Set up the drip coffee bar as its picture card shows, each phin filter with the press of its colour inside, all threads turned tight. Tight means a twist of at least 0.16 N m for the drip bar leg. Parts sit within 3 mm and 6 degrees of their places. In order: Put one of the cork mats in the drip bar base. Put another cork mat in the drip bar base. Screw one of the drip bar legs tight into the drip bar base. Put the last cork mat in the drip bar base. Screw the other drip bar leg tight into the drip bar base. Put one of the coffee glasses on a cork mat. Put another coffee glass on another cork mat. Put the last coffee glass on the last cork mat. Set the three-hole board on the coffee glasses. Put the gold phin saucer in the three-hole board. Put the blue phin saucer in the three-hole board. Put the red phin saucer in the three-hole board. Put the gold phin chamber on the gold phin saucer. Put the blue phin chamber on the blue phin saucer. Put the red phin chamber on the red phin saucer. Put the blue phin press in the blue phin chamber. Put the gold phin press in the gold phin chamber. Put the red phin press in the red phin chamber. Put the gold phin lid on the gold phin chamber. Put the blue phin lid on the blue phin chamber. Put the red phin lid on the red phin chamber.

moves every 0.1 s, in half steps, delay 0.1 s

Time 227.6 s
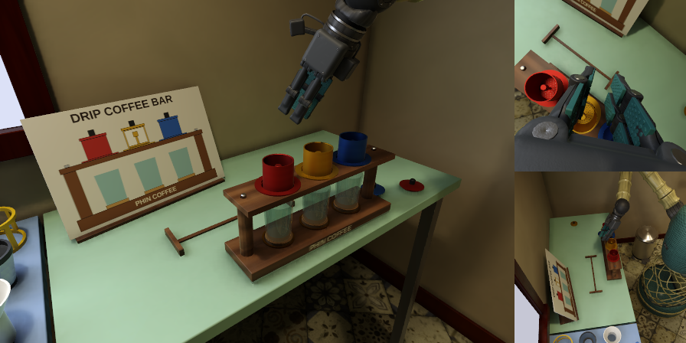C527 R520540399458586528557501582027e658474410

R550492598493514488500
R551498596493514488504
R551504596493514488500
R551510596492514489505
R549518595490516488500
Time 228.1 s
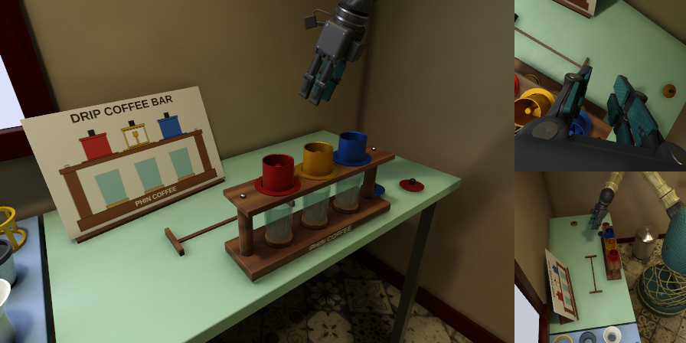C527 R534539425470592526566501575039e670481412

R550526594490516488505
R546532592490516488500
R547540590490516488504
R544548587490516488500
R543554584490514488500
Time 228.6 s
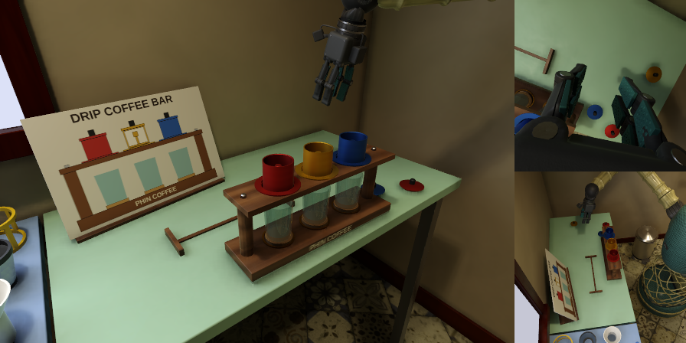C527 R547548450483597519577501564050e674489415

R541558580489514490500
R542560578491514491500
R542562578491514491500
R540562578490514493500
R540562578490512493500
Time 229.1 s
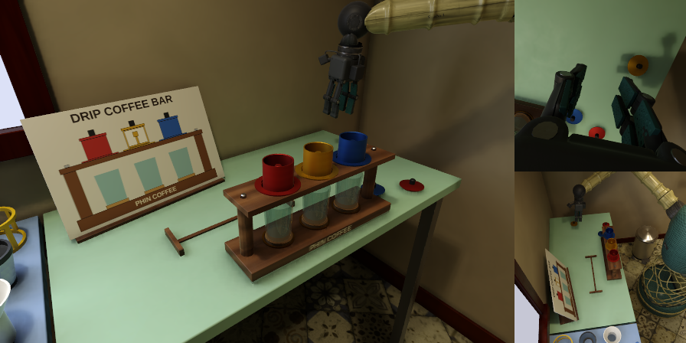C527 R559564473493599509584501554050e673497419

R542562578492512494500
R540564578494510495500
R539564575494508495500
R533562563496508496500
R524558547496506498500
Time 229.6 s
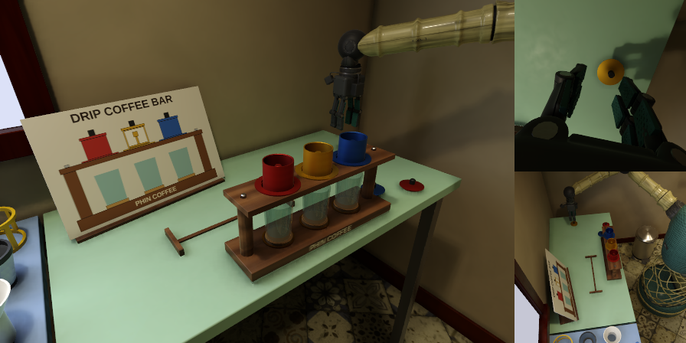C527 R570582494499600501589501545050e669507424

R512548526498504499500
R503534508
R498516499
hold
hold
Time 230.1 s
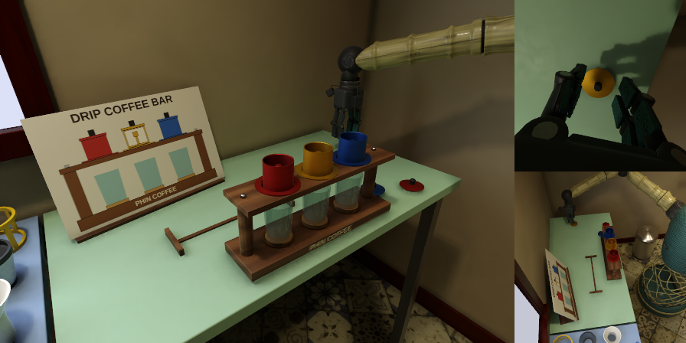C527 R573591499499600500590501543050e666512427

hold
hold
hold
R499498497
hold
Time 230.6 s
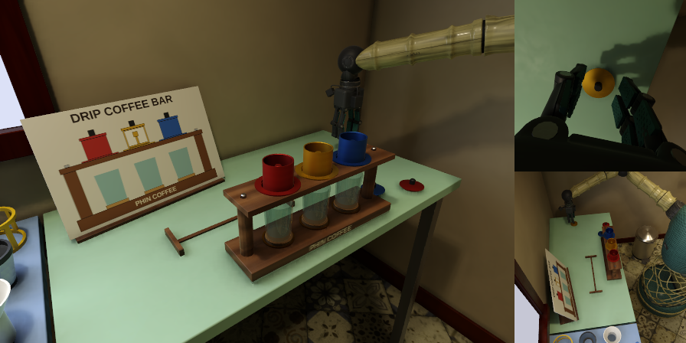C527 R573591498499600500590501543050e666512427

hold
hold
R500520500500500500478
R500540500
R502546501
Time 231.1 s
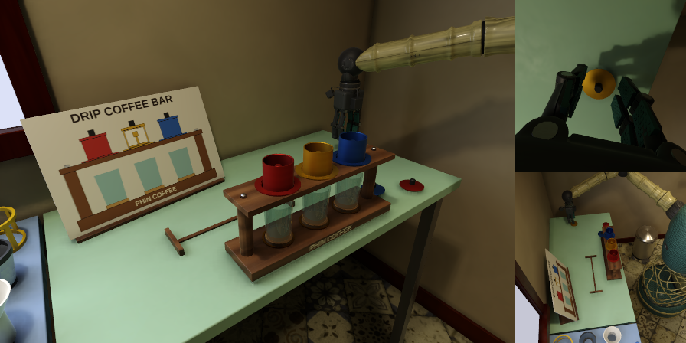C527 R573594498499600500590501543040e666513427

R500534500
R498516499
R498504499
hold
R501500498500500500480
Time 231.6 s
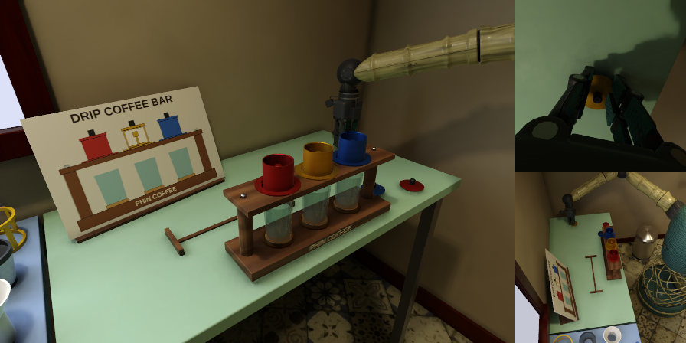C527 R573600499499600500590501543028e666516428

hold
hold
hold
hold
hold
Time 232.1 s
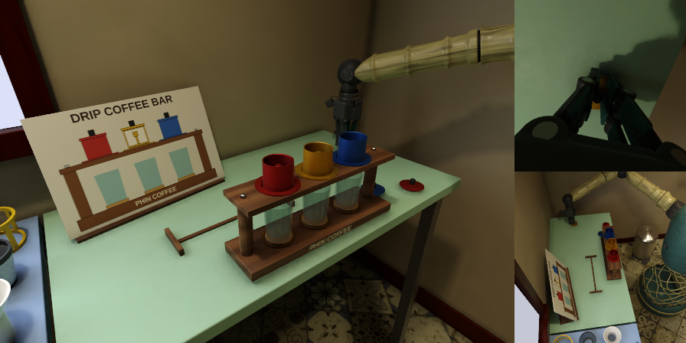C527 R573601499499600500590501543013e666516428

R497476496
R493452492501498498500
R480432472501496498500
R465428449500494500500
R456430436500494500500
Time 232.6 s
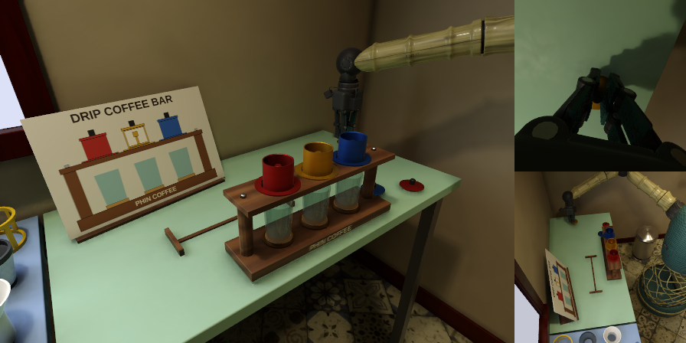C527 R570590495500600500589500545013e666512427

R452436430498492499500
R450440429498492499500
R449440428500492500500
R449438426500490500500
R449438426498490499500
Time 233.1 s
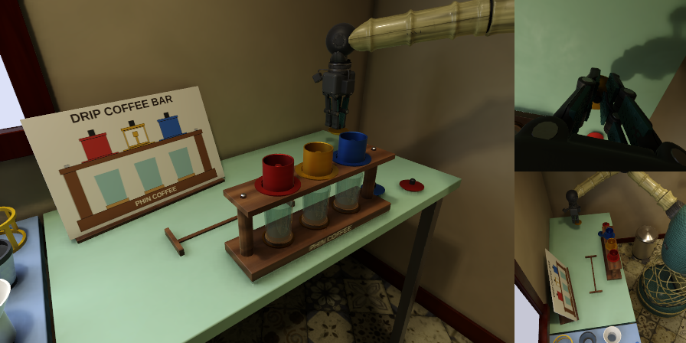C527 R557573476500600501586500551013e664502424

R450438429497490501500
R450440429497488501500
R450440429500488500500
R449440428500488500500
R449440428498488499500
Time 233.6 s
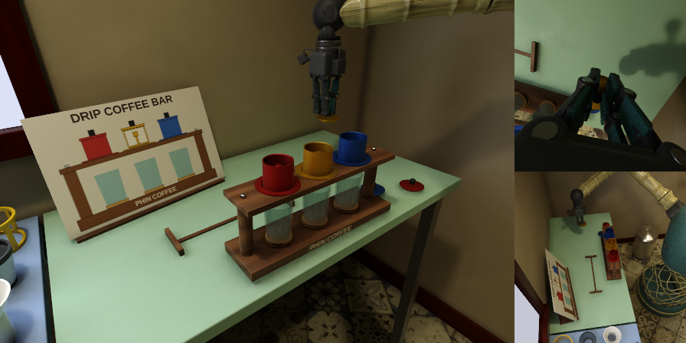C527 R543557457500600501580500560013e658493421

R450440429498490499500
R451442427500490500500
R453442423500488500500
R455446420500488500500
R458452417497490501500
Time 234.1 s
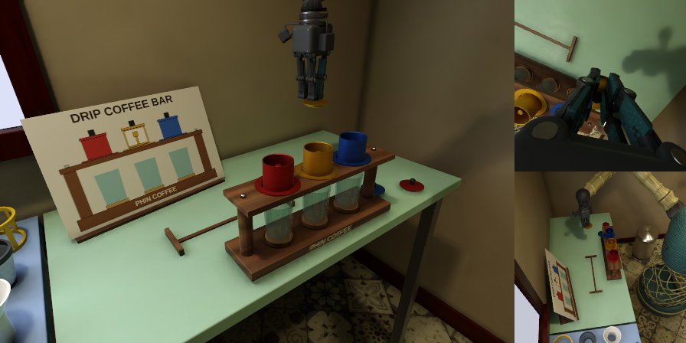C527 R530541437500600501573500568013e649483417

R464460411497490501500
R471466405500490500500
R482482400500490500500e484468479
R492496398498492499500
R504510397497492501500
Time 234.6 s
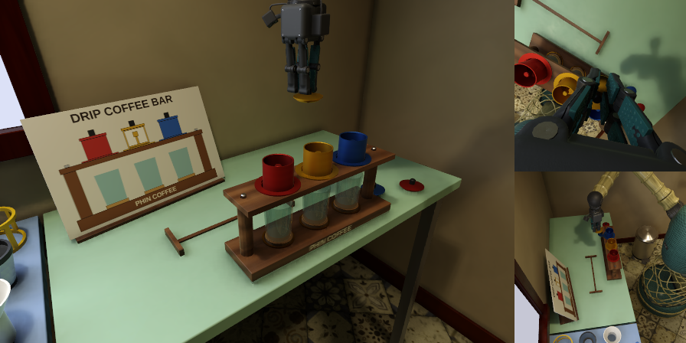C527 R523533414500600501567500574013e643475411

R508522402497492501500
R509532418498494499500
R508538439
R505538467498498499500
R503530490
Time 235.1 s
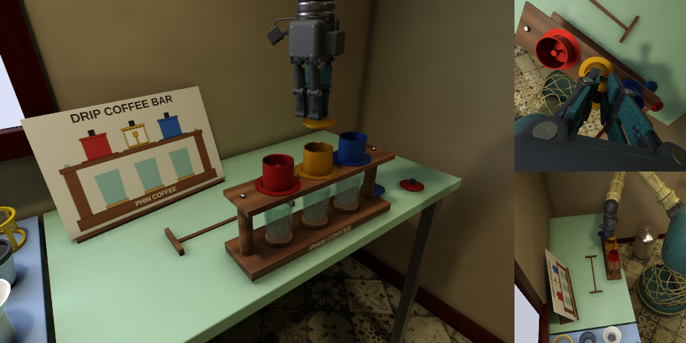C527 R524539390500600500563499578013e642472409

R500518500
hold
hold
hold
hold
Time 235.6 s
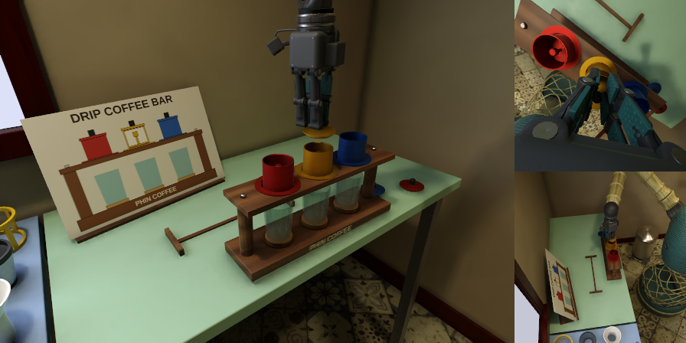C527 R524544389500600500562500578013e641473410

hold
R500500500
hold
hold
R500500500
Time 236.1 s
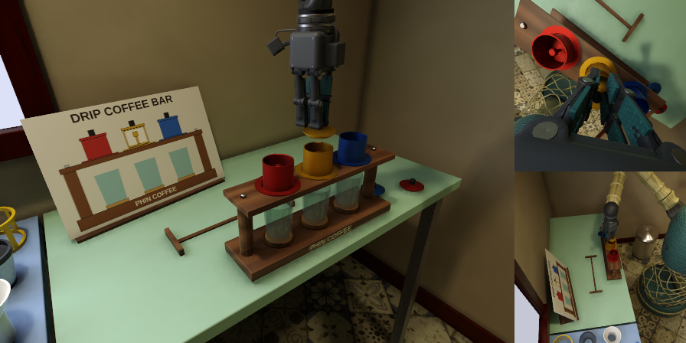C527 R524544389500600500562500578013e642473410

hold
hold
R500520500
R501538498
R500536500
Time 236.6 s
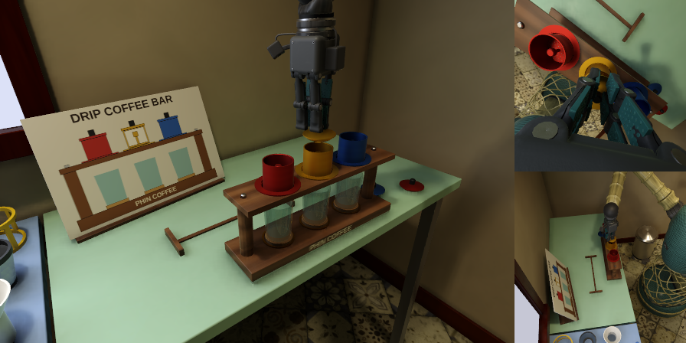C527 R524547389500600500562500578013e641474411

R500520500
R501512498
R501510498502500501511
R500506500
hold
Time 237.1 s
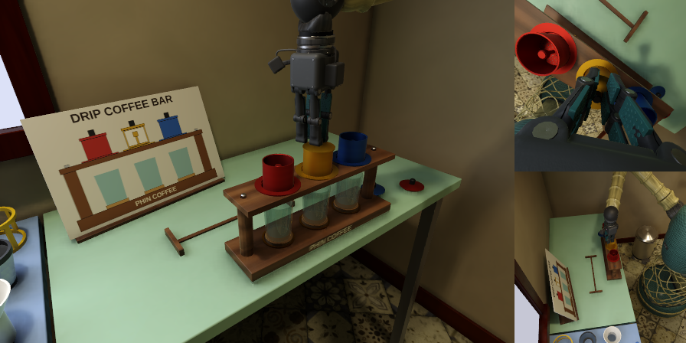C527 R525552390500600500562500578022e641476412

hold
hold
hold
R500480500
R503458504500502500504
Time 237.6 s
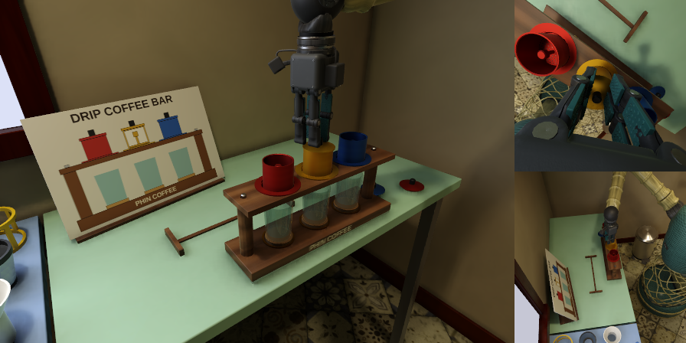C527 R525552390500600500562500578024e641476412

R522448520500504500500
R546450538500506500506e557494493
R564460556498508499500e576502495
R571472564500512500506
R574486568500514500500
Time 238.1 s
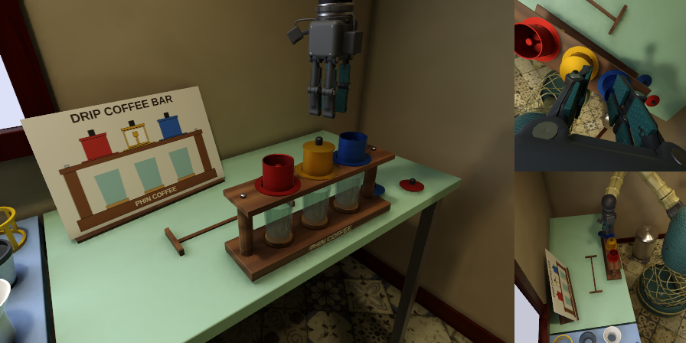C527 R535539399500600500567501575037e652474410

R576498567501514498507
R575514566501514498500
R571528564501514498500
R567542562501514498500
R567552560500514500500
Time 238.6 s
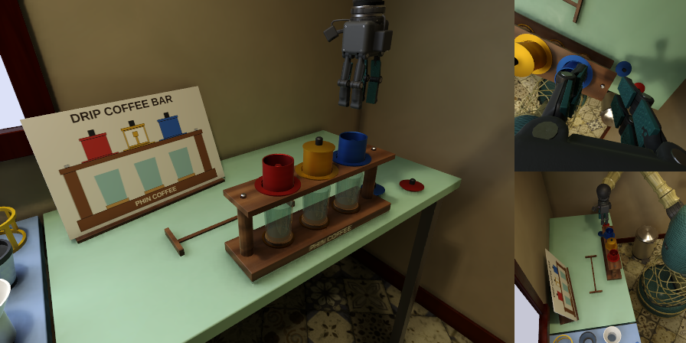C527 R555542417500600500576501565048e673482411

R566558557500512500500
R560558554501512498503
R548560544501510498500
R534556530
R518544513503502499500
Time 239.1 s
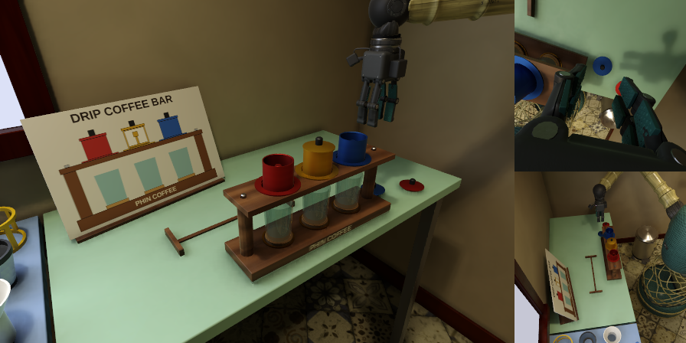C527 R571558431500600499582501557051e688495412

R505530503
R498514499
hold
hold
R496522498500500500477
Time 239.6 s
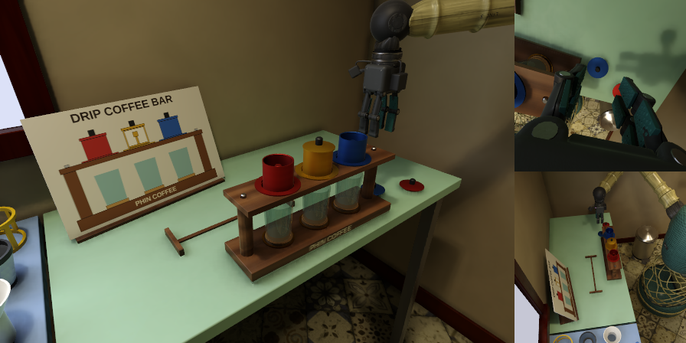C527 R572564432500600500583500557051e690498413

R495546497
R496562498
R498564499
R501566498
R500564500
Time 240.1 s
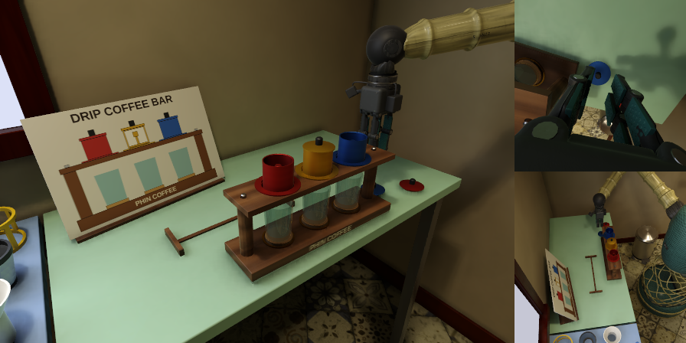C527 R572578432500600500582500557028e689501415

R500562500
R499560497
R499556497
R499552497
R500544500
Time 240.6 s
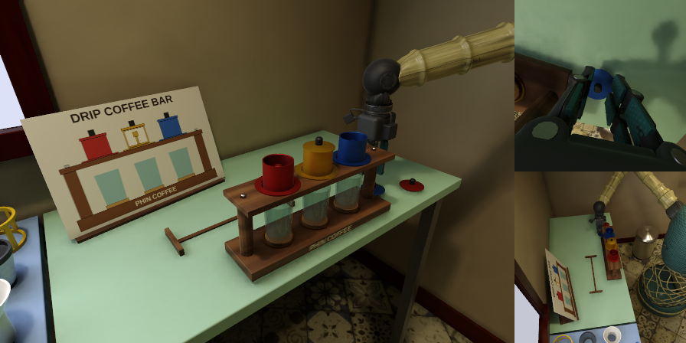C527 R572594432500600500582500557028e687507418

R500536500
R500522500
hold
hold
R498498499500500500481
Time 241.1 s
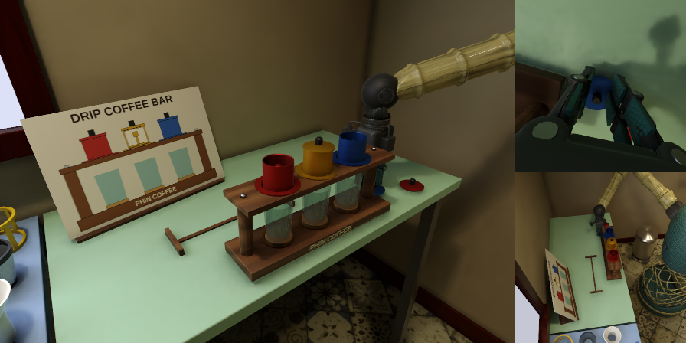C527 R572601432500600500583500557028e686509420

hold
hold
hold
hold
hold
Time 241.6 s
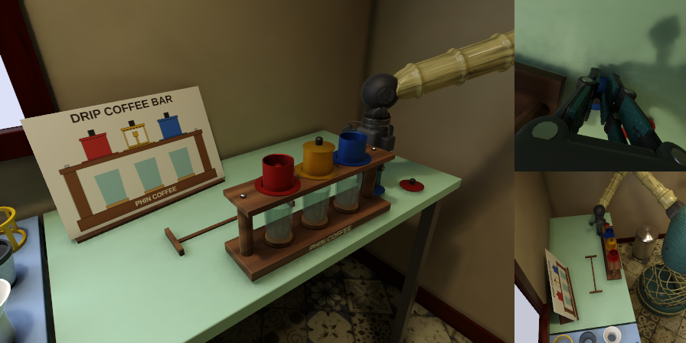C527 R572601432500600500583500557013e686509420

R501474498500500500496
R501446498500500500504
R499418497500498500500
R498400499500496500500
R495392497500494500500
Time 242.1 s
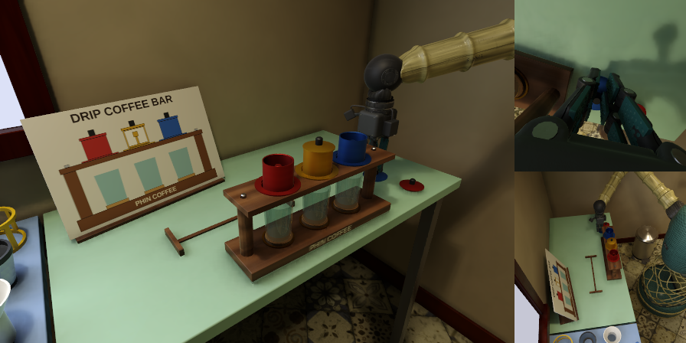C527 R572588431499600500582500557013e688506418

R493390492498494499500
R486392484499494497500
R478396478501494498500
R468402466501492498500
R458410455500492500500
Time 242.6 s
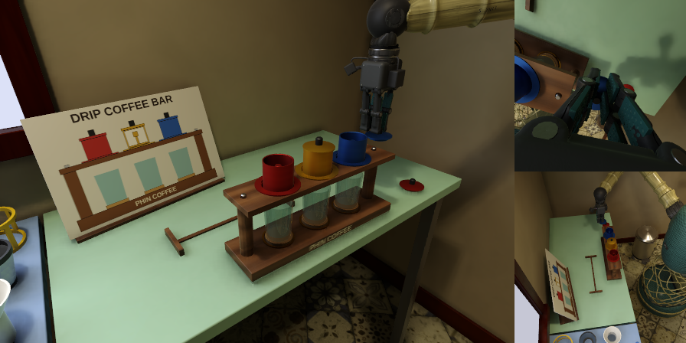C527 R568559428499600500578500562013e688495413

R446426442500494500500
R438442431498494499500
R433454427498494499500
R434462430500494500500
R446482442499496502500
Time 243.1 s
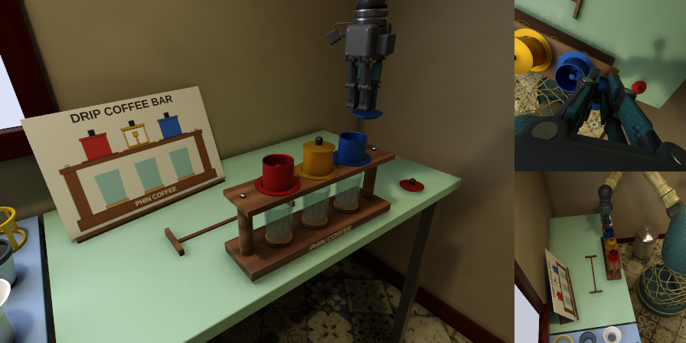C527 R553542411500600500575499567013e674481410

R460502456
R478520476
R493526492
R498518499500498500500
R500506500
